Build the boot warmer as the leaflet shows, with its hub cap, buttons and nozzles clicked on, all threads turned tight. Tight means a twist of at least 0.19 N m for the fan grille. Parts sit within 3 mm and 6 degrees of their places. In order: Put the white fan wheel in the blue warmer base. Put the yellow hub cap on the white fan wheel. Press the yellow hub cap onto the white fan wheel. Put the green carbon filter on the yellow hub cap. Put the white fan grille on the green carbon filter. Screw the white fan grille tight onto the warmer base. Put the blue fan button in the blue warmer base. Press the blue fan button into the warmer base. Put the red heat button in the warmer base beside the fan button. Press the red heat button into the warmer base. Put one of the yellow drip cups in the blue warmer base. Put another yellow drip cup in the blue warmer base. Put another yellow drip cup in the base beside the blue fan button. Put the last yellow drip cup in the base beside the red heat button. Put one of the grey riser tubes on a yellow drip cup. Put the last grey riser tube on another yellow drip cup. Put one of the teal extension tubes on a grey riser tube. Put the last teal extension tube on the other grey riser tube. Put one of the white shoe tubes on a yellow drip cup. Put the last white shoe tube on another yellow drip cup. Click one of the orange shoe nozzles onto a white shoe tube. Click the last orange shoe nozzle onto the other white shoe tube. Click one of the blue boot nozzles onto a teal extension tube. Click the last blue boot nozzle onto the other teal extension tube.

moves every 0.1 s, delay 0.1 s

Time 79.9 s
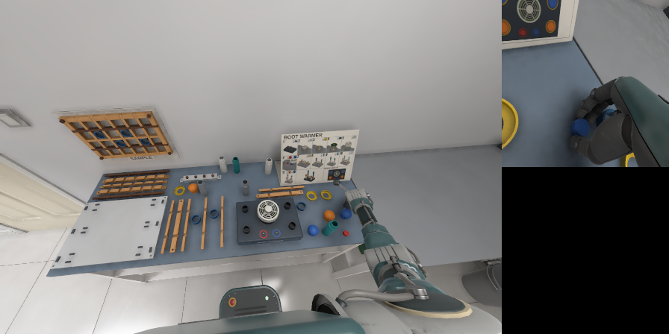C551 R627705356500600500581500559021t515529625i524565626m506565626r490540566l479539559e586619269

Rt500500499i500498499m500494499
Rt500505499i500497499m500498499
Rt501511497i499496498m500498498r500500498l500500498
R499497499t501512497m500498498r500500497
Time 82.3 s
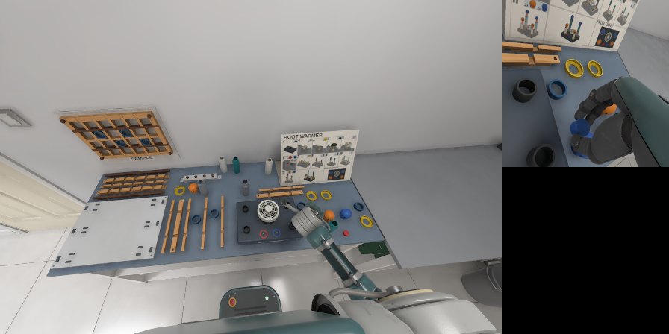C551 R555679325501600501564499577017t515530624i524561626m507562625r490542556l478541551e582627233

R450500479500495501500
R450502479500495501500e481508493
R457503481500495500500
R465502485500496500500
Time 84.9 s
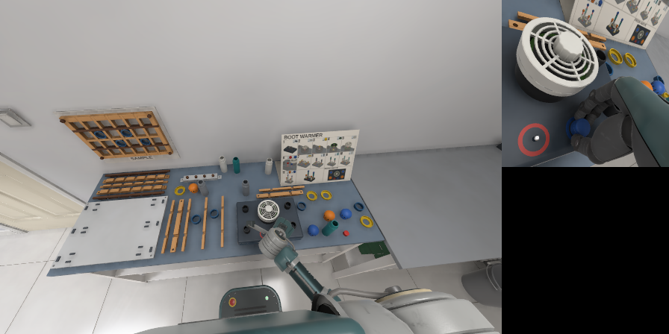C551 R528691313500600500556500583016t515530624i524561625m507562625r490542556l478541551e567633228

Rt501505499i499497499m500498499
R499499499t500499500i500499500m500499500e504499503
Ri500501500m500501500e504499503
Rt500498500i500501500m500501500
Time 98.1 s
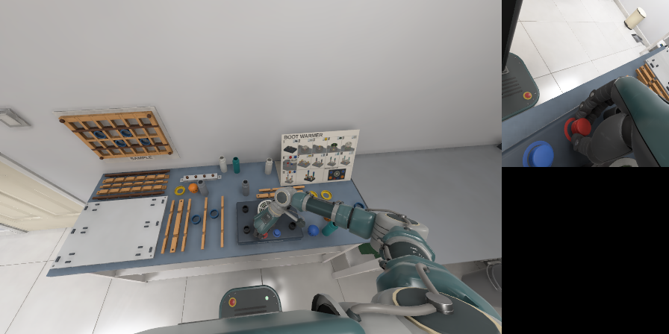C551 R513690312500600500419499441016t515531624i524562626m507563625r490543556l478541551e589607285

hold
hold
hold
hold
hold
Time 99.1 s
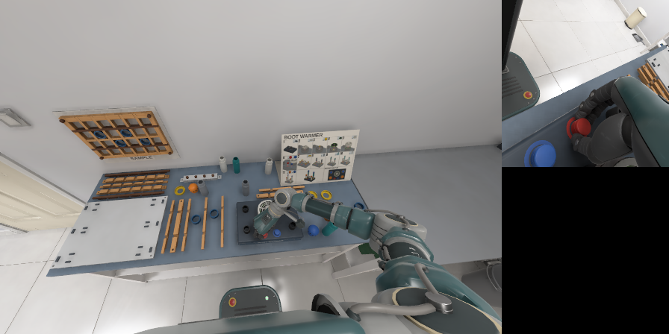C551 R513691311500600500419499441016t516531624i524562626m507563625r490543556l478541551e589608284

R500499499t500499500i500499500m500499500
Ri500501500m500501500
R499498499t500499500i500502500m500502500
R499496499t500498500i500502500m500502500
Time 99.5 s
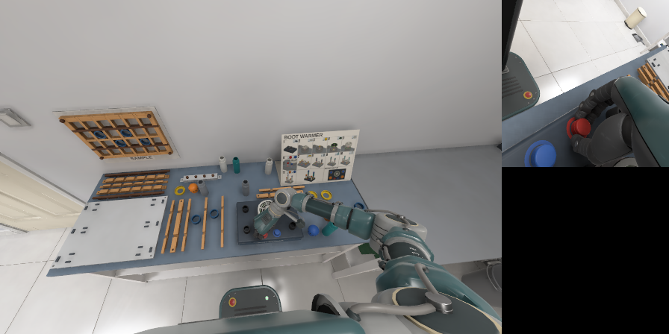C551 R513691311500600500419499441018t515529624i524562626m507563625r490543556l478541551e589608284

R499493499t500497500i500503500m500503500
R498489498t500494500i500507500m500505500r500499504l500499501
R498486498t500496500l500498505
R499490498r500498507l500499504
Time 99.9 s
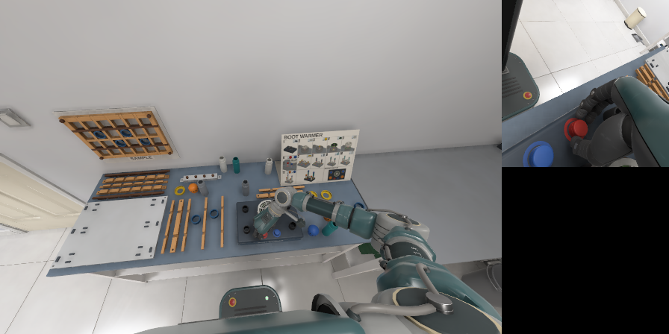C551 R513688311500600500419500441026t515526624i524567626m507568625r490542556l478541551e590607284

Ri500501500r500499504l501499506
Rr500500503
Rr500500502l501500504
Rt500503500i500495499m500497500r500499503l500500502
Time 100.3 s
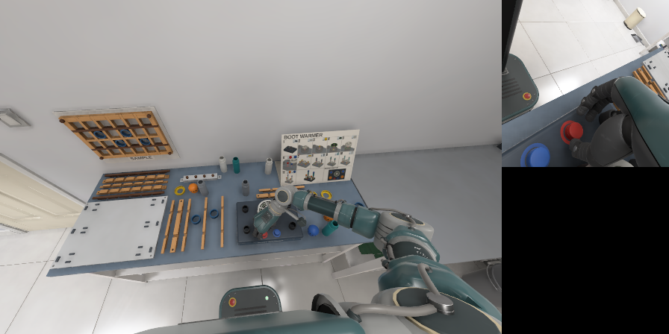C551 R513686311500600500419500441032t515524624i524571626m507570625r490541563l479539557e591606285

Rt500504500i500493499m500495500
Rt500504500m500495500
Rt500504500i500496500m500495500
Rt500504500i500496500m500495500
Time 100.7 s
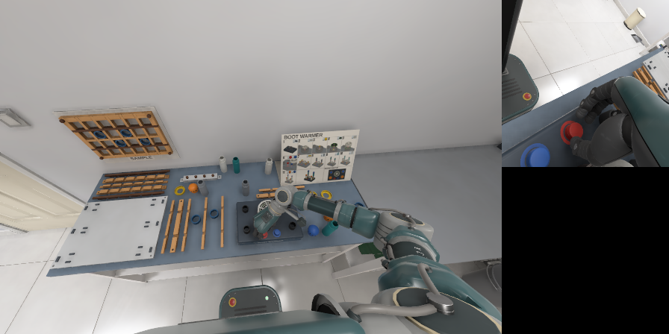C551 R513686311500600500419500441023t515527624i524565625m507566625r490540566l479539559e591606285

Rt500504500i500496500m500494500
Rt500504500i500496500m500494500
Rt500504500i500496500m500494499
Rt500504500i500496500m500494499
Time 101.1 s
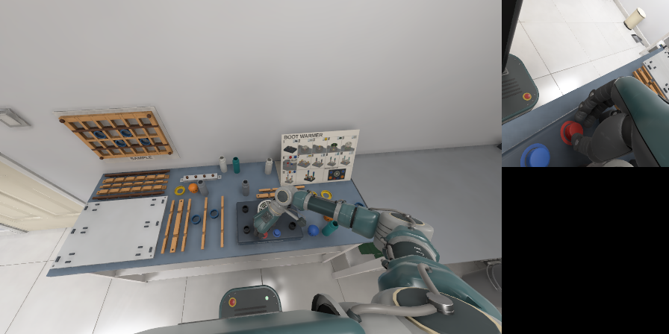C551 R513686311500600500419500441012t515532624i524560625m507559626r490540566l479539559e591606285

Rt500504500i500496500m500495500
Rt500504500i500495500m500496500
Rt500504500i500495500m500497500
R499500499t500504500i499495500
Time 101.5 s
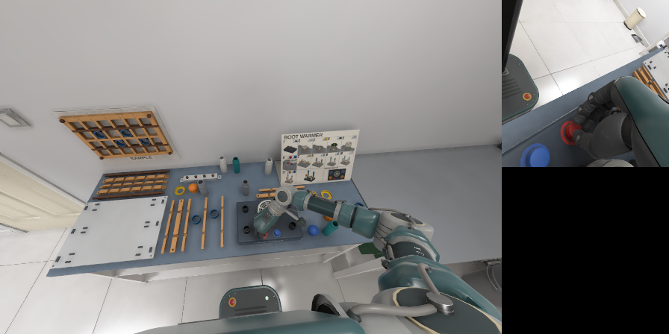C551 R513686311500600500419500441003t515536624i524556625m507553625r490540566l479539559e591606285

R499502499t499504500
R498505499i500499500
R499507499t500505498i499497499m499497499
R499508499t501511496i499494498m499495498r500501498l500500498
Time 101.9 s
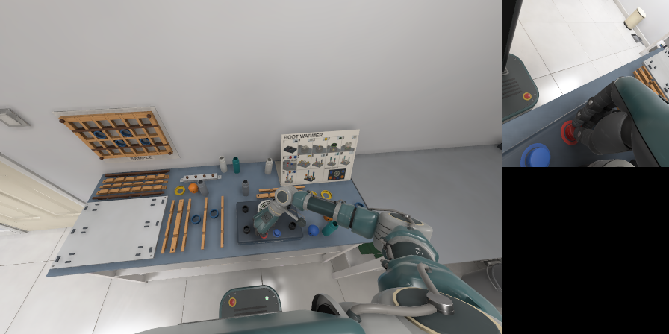C551 R513687311500600500419499441000t515540625i524551626m507551625r490540566l479539559e590606285

R500510499t502517493i498491496m499492496r500500497l501500497e497501502
R499512499r500500497
R500514499r500500497l501501497
R501516499i497493497r500500497
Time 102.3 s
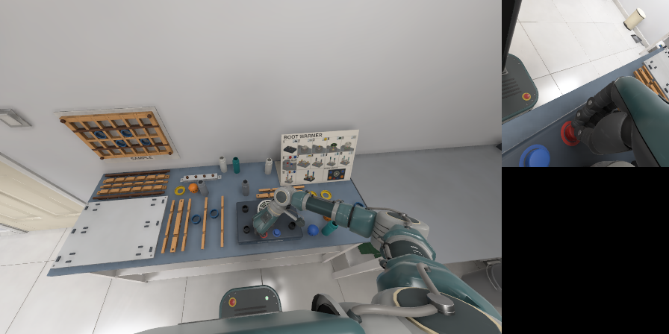C551 R512688312499600500420499441000t516542624i525549625m506548624r490540563l479539557e589606286

Rr500500497l500500498
Rr500500497l500500498
R501516500
Rr500501498l500501498
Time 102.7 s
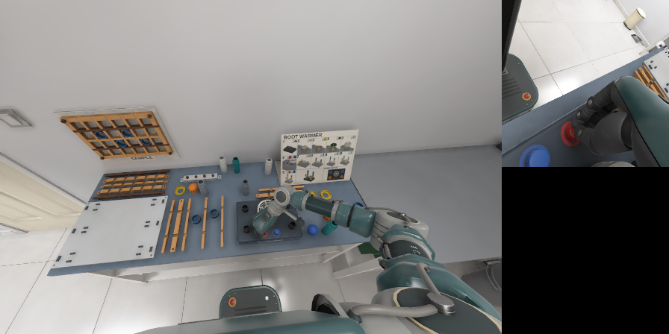C551 R512688312499600500420499441000t516542624i524549625m506548624r490540559l479540554e589606287

R501514500
R501499500t500503498i500503500m500506500r500500501l500500501
R502482500t499480502i502521503m501522503r500499504l501498503
R504466501500501500500t499463501i500539501m501538501l500499506
R508459500501502500500t499465501i500528500r499501505l500500504
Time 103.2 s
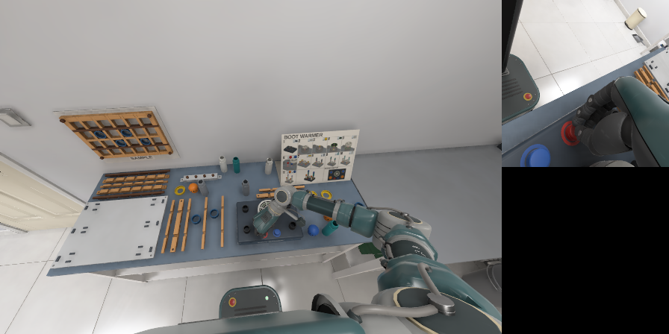C551 R513686311500600499420500441000t516543623i524552625m506552624r491540559l479540553e591605286

R520467500500506500500t500479499i498519498m500520499r499501504l500500503
R532478502500509500500l500500502
R543487505500512500500r500500502
R549490506500513500500
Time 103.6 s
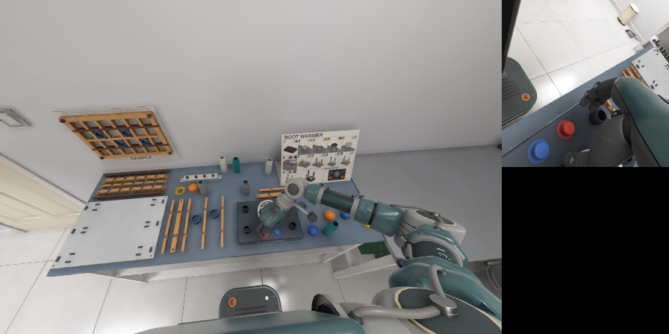C551 R521672312500600500415500447068t515505624i524588626m507589626r490541565l478539559e600597282

R553491507500514500500
R554491507500515500500e526470477
R554491507500515500500e523469478
R554491507500515500500
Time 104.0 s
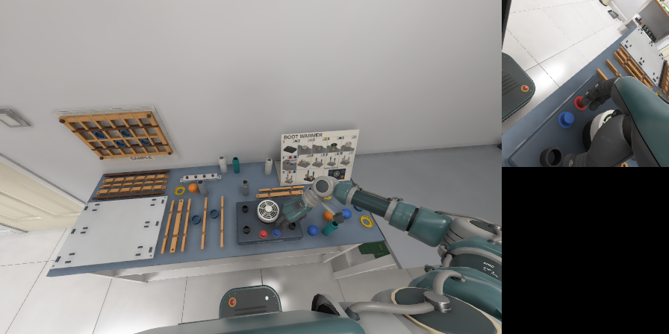C551 R542668316500600500407500465070t515504624i524589626m507590626r490540566l478539559e612586272

R554491507500515500500
R554491507500515499500
R554491507500514499500
R554491506500514500500
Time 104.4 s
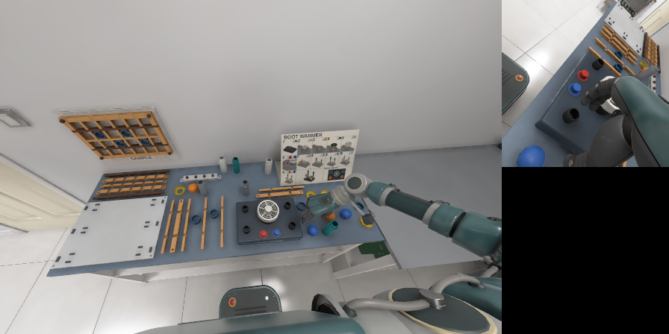C551 R564664319500600500401499485070t515504624i524589626m507590626r490540566l478539559e619575264

R554491507500515500500
R554491506500515499500
R554491507500515499500
R554491507500515500500
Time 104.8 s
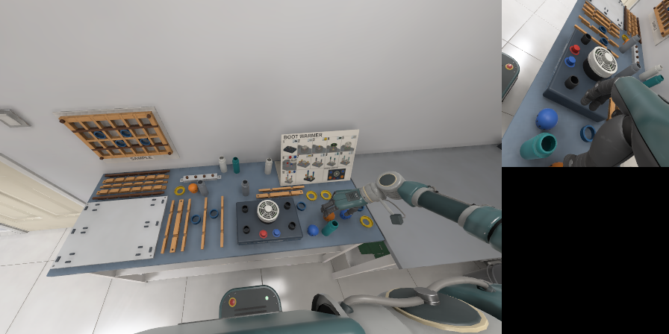C551 R587661322500600499400500506070t515504624i524589626m507590626r490540566l478539559e621567258

R553491507500515500500
R554490506500514499500
R554490506500514499500
R554491506500515499500
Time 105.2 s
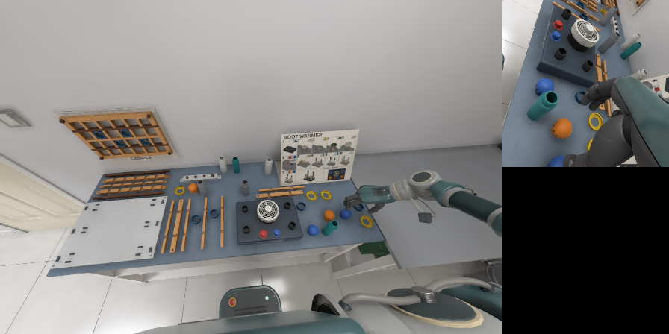C551 R607658326499600499403500525070t515504624i524589626m507590626r490540566l478539559e622564257

R553491507501515500500
R552491507501514500500
R546492505500513499500
R536494504499510499500e492515516
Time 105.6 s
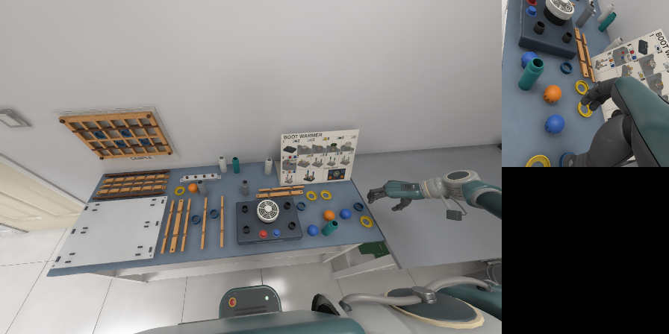C551 R629654329499600500410499545070t515504624i524589626m507590626r490540566l478539559e621567259

R520496502500506499500
R506497500
hold
hold
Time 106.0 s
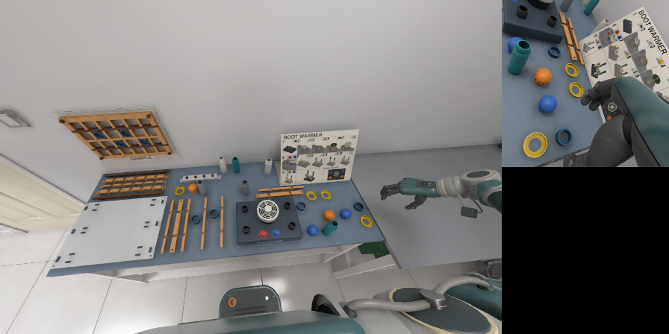C551 R642653331500600499417500555070t515504624i524589626m507590626r490540566l478539559e620570262

hold
hold
R497499499
R497498498
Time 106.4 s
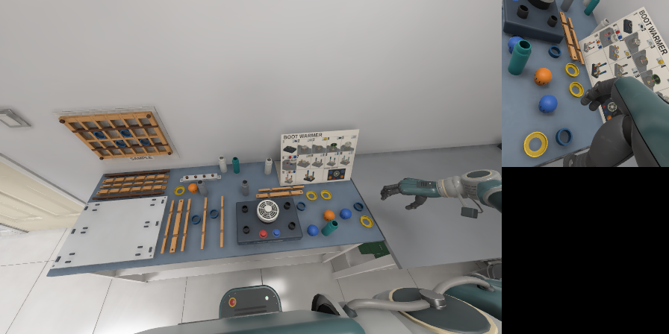C551 R642653331500600499417500555070t515504624i524589626m507590626r490540566l478539559e620570262

hold
hold
hold
hold
R498502499
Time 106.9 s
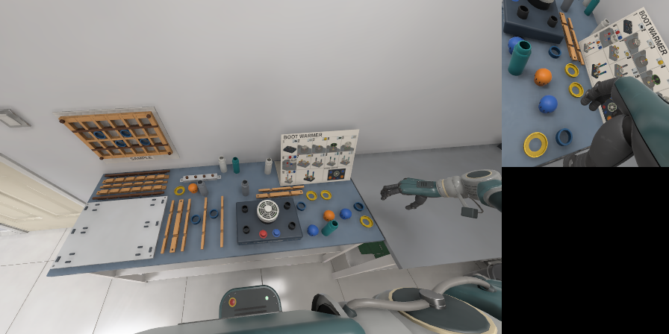C551 R642652331500600499417500555070t515504624i524589626m507590626r490540566l478539559e620569262

R498508498e498513504
R498514498e498519503
R498520498e498524504
R499523499e497527506
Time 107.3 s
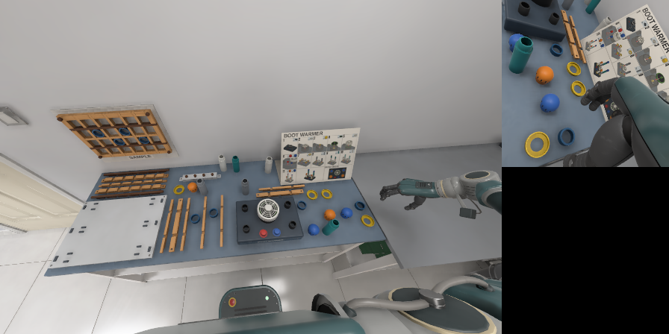C551 R642653331500600499417500555070t515504624i524589626m507590626r490540566l478539559e620569262

R498523499e497528505
R498519498e498525503
R498516498e499521503
R498518498e499523503
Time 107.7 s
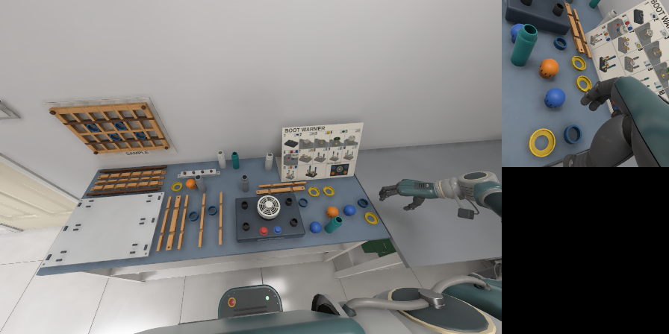C551 R642655331500600499417500555070t515504624i524589626m507590626r490540566l478539559e619570262

R498521499e498527504
R499520498e498525503
R498519498e498524503
R498516498e499522502
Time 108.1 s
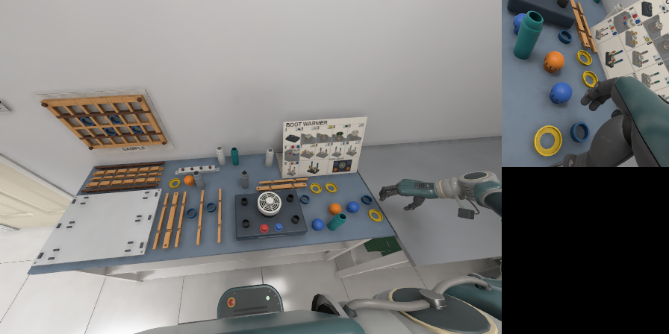C551 R642655331500600499417500555070t515504624i524589626m507590626r490540566l478539559e619571263

R498517498e499523503
R499520498e498525504
R498519499e498524504
R498518499e498523503
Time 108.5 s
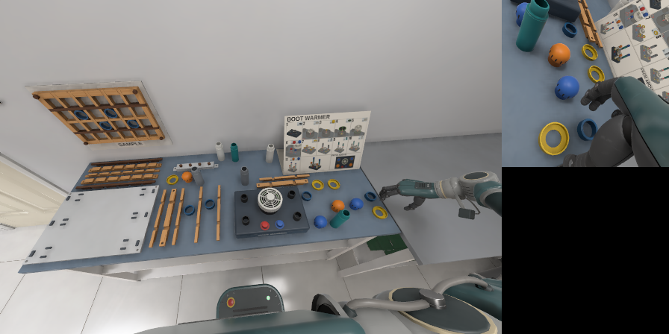C551 R642655331500600499417500555070t515504624i524589626m507590626r490540566l478539559e620570263

R498517499e499522503
R498519498e499524503
R499518498e499524503
R499516498e499522502
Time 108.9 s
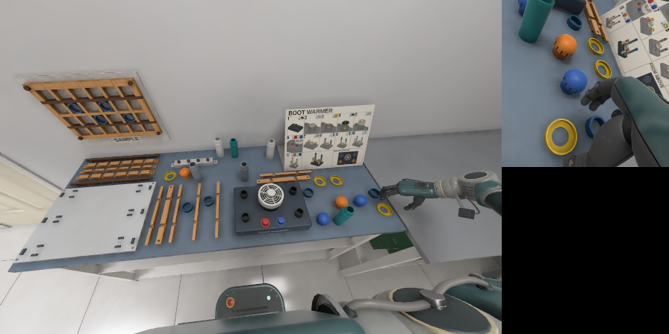C551 R642654331500600499417500555070t515504624i524589626m507590626r490540566l478539559e620570263

R499510499e500517501
R498503499
hold
hold
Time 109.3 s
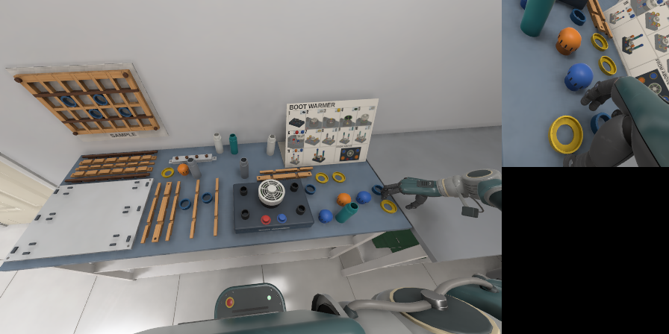C551 R642652331500600499417500555070t515504624i524589626m507590626r490540566l478539559e620569262

hold
hold
hold
Re498509502
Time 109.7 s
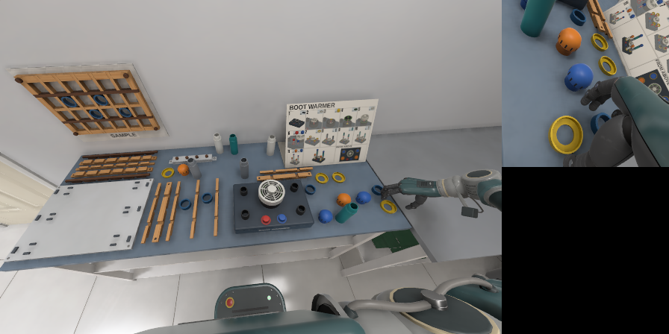C551 R642652331500600499417500555070t515504624i524589626m507590626r490540566l478539559e620569262

hold
Re497514499
Re497516499
Re496517498
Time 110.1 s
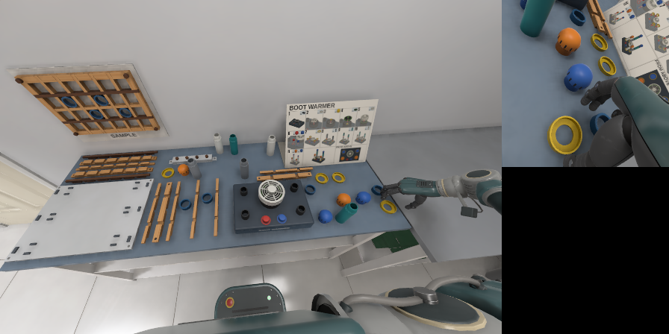C551 R642652331500600499416500555070t515504624i524589626m507590626r490540566l478539559e620571261

Re496516500
Re495517500
Re495518501
R497499499e494519501
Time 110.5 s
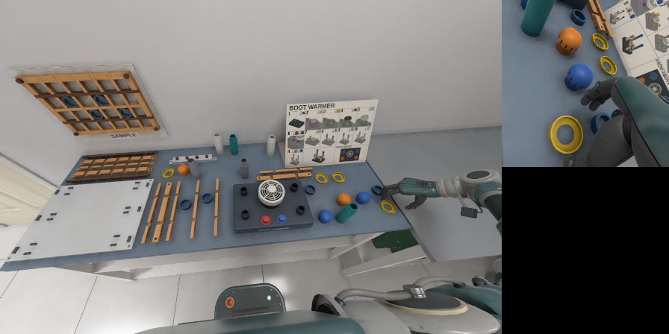C551 R642653331500600499417500555070t515504624i524589626m507590626r490540566l478539559e619577259

Re493519502
Re493519504
R498499498500500500500e491519505
Re491519507
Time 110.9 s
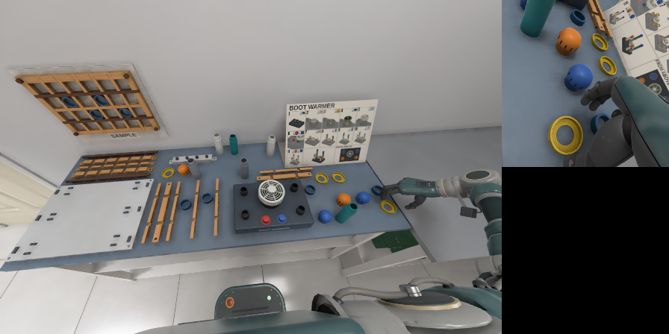C551 R642652331500600499417500555070t515504624i524589626m507590626r490540566l478539559e616584259

Re490518508
Re490517509
Re489516510
Re489514512
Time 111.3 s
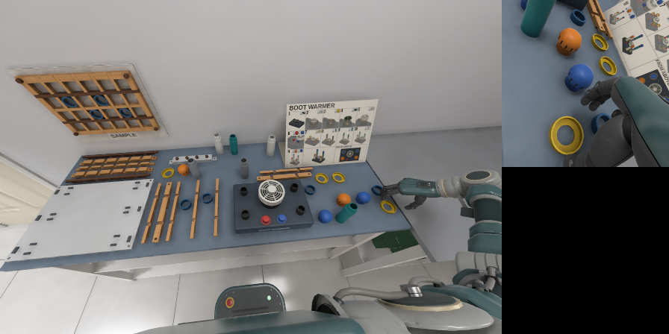C551 R642652331500600499417500555070t515504624i524589626m507590626r490540566l478539559e613592260

hold
hold
hold
R500495498
R501492498
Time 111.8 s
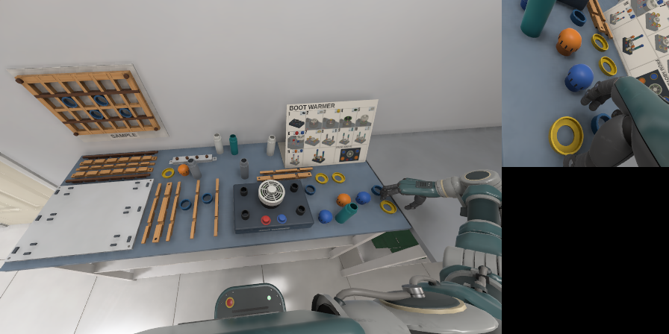C551 R642653331500600499417500555070t515504624i524589626m507590626r490540566l478539559e610596262

hold
hold
R498499498
hold
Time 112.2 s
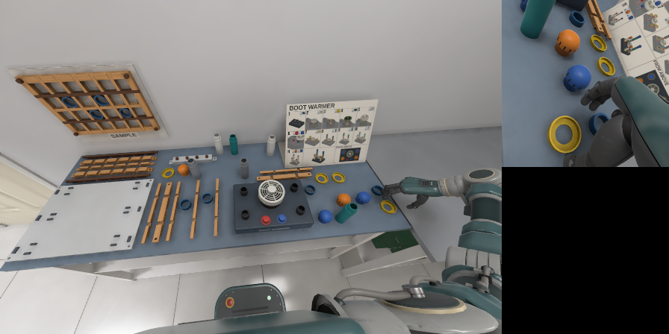C551 R643651331500600499417500555070t515504624i524589626m507590626r490540566l478539559e610595262

hold
R498510499
R498520499
R498525499
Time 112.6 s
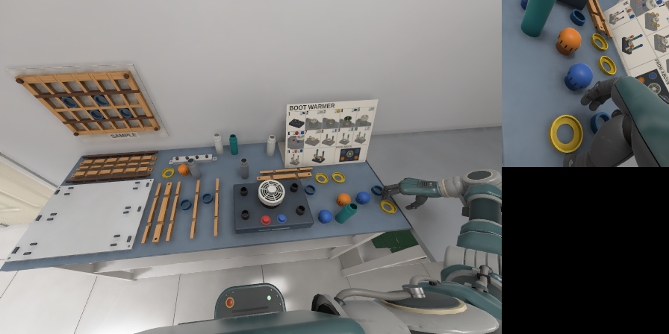C551 R643654331500600499417500555070t515504624i524589626m507590626r490540566l478539559e610595263

R499522499
R498517498
R498511498
R498505498
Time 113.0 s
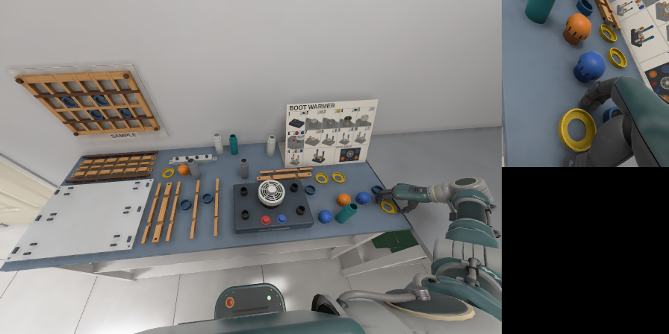C551 R643662331500600499417500555070t515504624i524589626m507590626r490540566l478539559e608596266

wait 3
Rm499500500
Rt500506500i500496500m500495500
Rm500495500
Rt500506500i500496500m500495500
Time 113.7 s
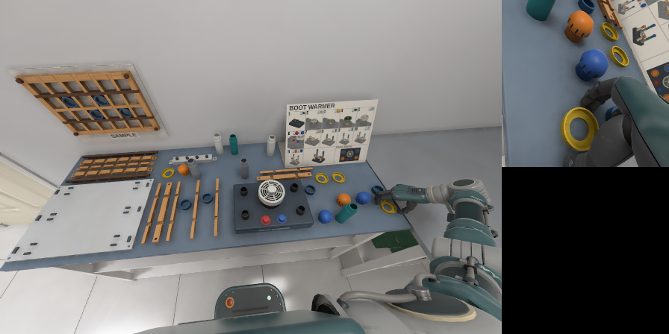C551 R643663331500600499417500555068t515505624i524588626m506589625r490540566l478539559e608596267

Rt500505500i500496500m500495500
Rt500505500i500496500m500495500
Rt500504500i500496500m500495500
Rt500504500i500495500m500495500
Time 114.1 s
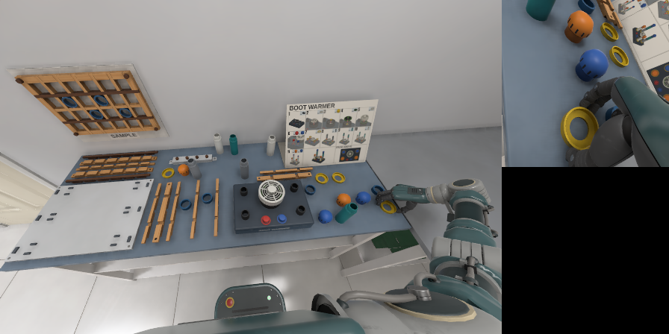C551 R643663331500600499417500555054t515513624i524582626m506582625r490540566l478539559e608596267

Rt500499500i500495500m500500499
Rt500502500i500500499m500499500
Rt500507499i500499499m500497499r500500499l501500499
Rt501513499i499497499m500495499r500500497l501500497
Ri499495500m500494499
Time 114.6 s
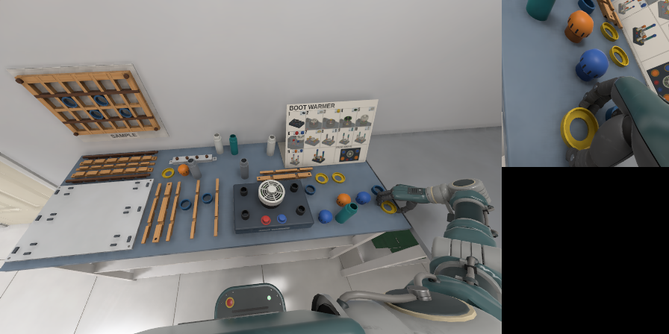C551 R643663331500600499417500555053t515513624i524581625m506581625r490540566l478539559e608596267

R497492498t501512499i499494500m500493499r500500497l501500497
R495481499r500500497
R489469499l501500498
R480462499r500500497l500500498
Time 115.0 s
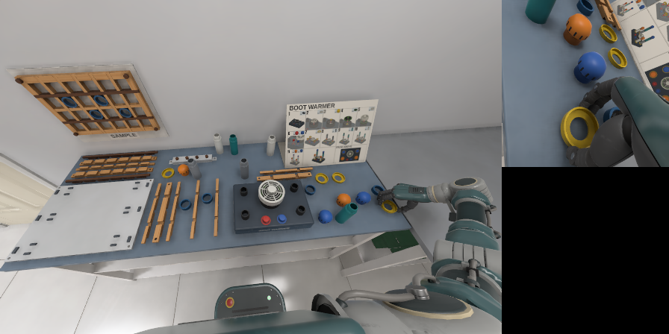C551 R642660331500600499417501555051t515514624i524580625m506580625r490540562l479539556e608597265

R470462500500501500500
R461466501r500501497l500500498
R454472502500502500500e493516481
R449476502
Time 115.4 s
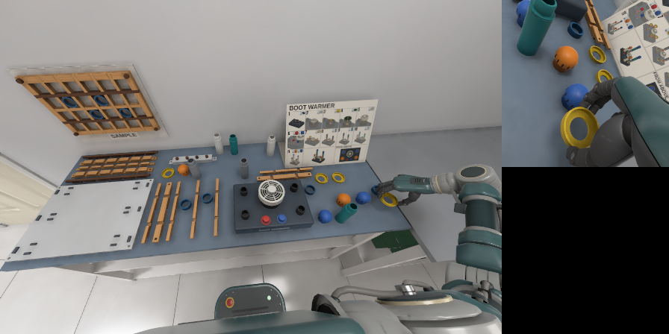C551 R632646331501600499417501556051t515514624i524580625m506580625r490540559l479539553e609600254

R446479503500502501500t500512499r500501499l500501499
R445479503500502501500
R445480503
R445482502500502501500r499501499l500501499
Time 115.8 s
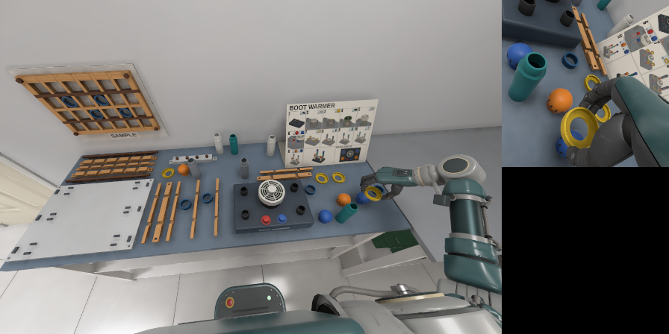C551 R611636333501600499419501559051t515514624i524580625m506580625r490542557l478540552e605606248

R445485503
R444488503500502501500
R443490503501502500500
R442492503501502500500
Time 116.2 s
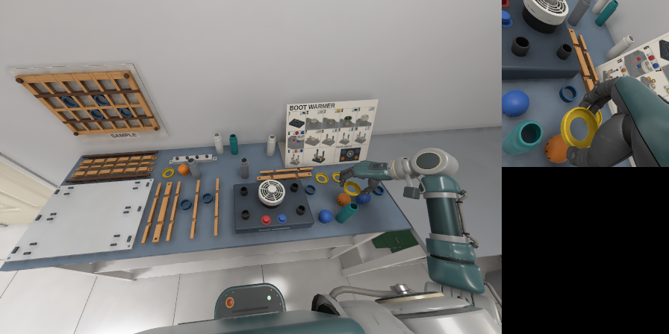C551 R589630334501600499421501561051t515514624i524580625m506580625r490542556l478541551e602611248

R442493502e487512511
R442493503500502501500e485512515
R441493503500502501500e485511517
R441493503500502500500e484509520
